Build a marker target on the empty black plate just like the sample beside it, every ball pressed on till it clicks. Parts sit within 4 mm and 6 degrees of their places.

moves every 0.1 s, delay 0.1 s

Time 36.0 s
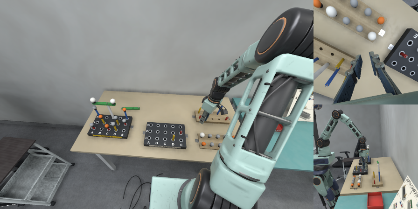C547 R583659365499600500423499436024e566522309

R550504517
R550504517
R550505517
R549505516
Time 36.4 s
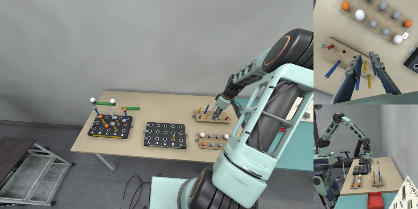C547 R605660372499600499423499436024e578531312

R549504516
R544505515
R539507513
R529507510
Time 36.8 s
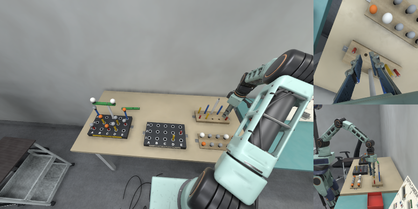C547 R625662378499600499423499436024e588542315

R521506507
R511506504
R504505501
hold
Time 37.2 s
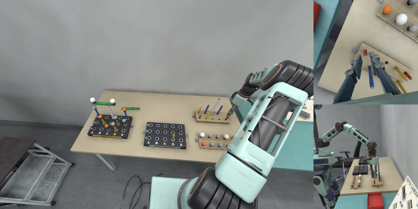C547 R633665380500600500423499436024e592550317

hold
R500501500
R500506501
R499512501
R499517501
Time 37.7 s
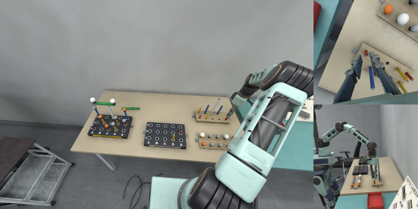C547 R633666381500600500423500436024e593551318

R499519500
R499516500
R500511500500499500500
hold
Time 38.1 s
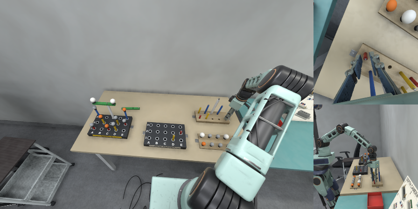C547 R633674381500600500423500436024e594555319

hold
hold
R500500500500500500475
hold
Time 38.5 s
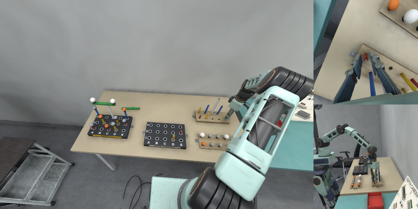C547 R633675381500600500424500435024e594556320

hold
hold
hold
hold
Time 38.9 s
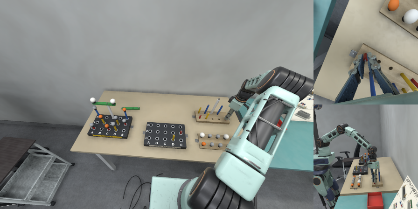C547 R633675381500600500424500435011e594556320

R499498500
R500493500
R500485500
R499475500
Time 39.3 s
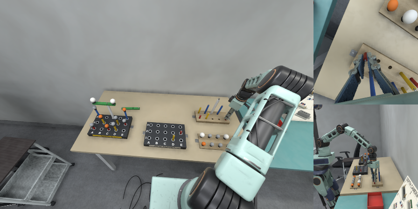C547 R633673381500600500424500435010e594555319

R494470499
R486468496
R476474493
R466481491
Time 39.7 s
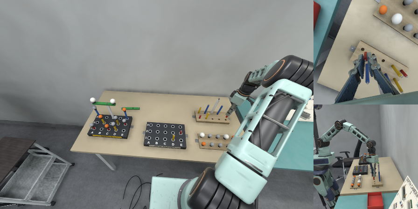C547 R628660380500600500424501435010e590546316

R457490489
R451496487
R449500486
R447500485
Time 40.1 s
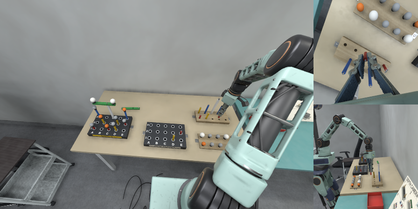C547 R609657375501600500424501435010e581534313

R447500485
R448500486
R448501486
R447500485
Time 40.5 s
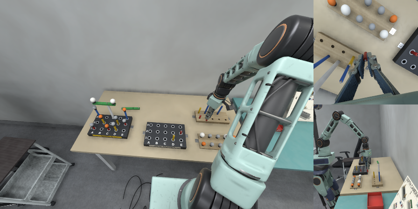C547 R586657369500600500424501435010e570525310

R447500485
R447500486
R447501486
R447501486
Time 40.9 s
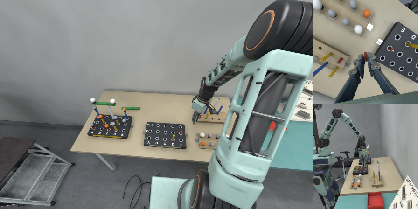C547 R563657362500600500424500435010e558519308

R447501486
R448502486
R448505485
R449506486
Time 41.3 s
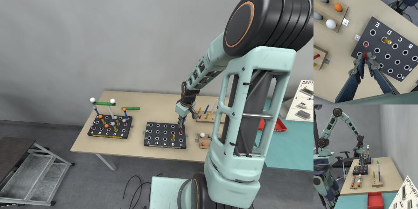C547 R539658356500600500424500435010e547516307

R449506487
R448506487
R448507486
R448508486
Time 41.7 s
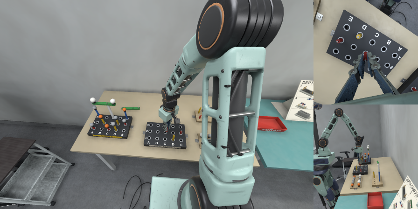C547 R516661351500600500424500435010e534516308

R451508487
R457509489
R467509491
R477508493500501500500
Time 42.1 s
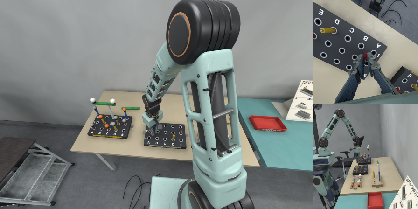C547 R496665345500600500424500435010e522518309

R487506497
R494505499
R499503500
R500501500
